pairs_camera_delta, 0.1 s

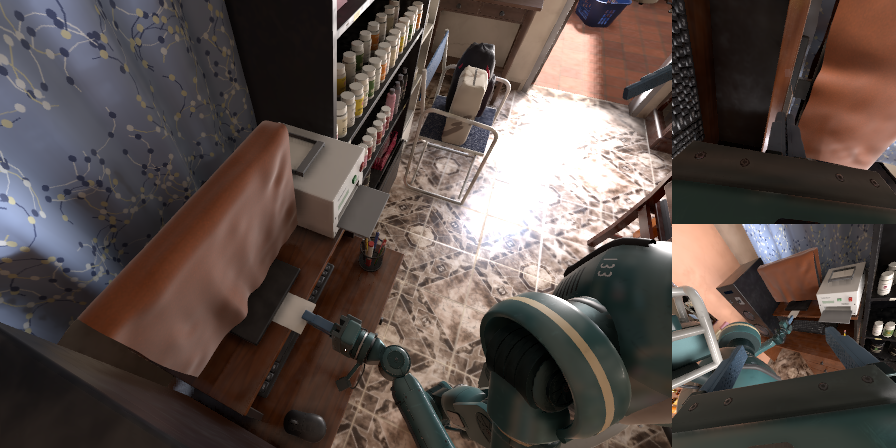R 498 -179 484, -89 42 16, -17 -65 74, 110. L -63 211 729, -88 -38 29, -1 -59 -81, 0. Camera 719, 0 -58 -81

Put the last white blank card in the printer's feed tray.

R: position x=+1 y=+0 z=+0 rotation rx=+0.0 ry=-0.1 rz=+0.0 | L: position x=+12 y=+4 z=-4 rotation rx=-0.1 ry=-0.1 rz=+0.1 grip=-1
